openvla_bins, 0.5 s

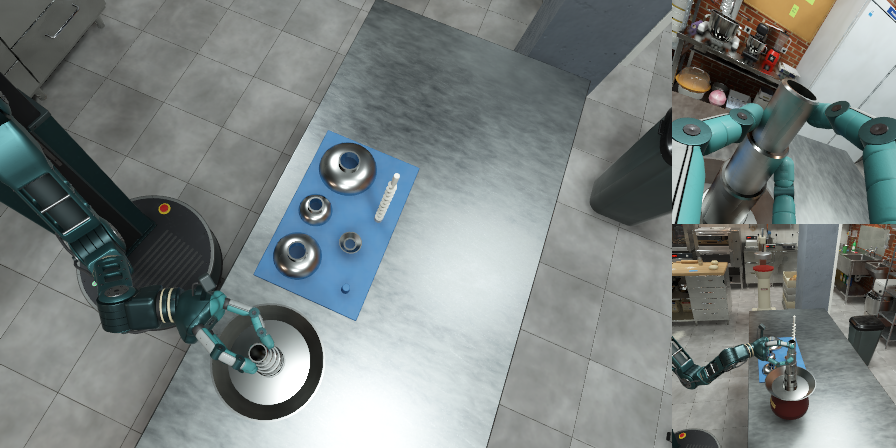R -136 219 753, 82 56 -16, -57 76 -31, 45, tips 0 -27 155, 25 14 153, -32 18 152. Base. Camera 2019, 6 -34 -94

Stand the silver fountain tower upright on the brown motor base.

127 131 137 128 128 128 53 128 128 128 128 128 128 128 128 128 128 128 128
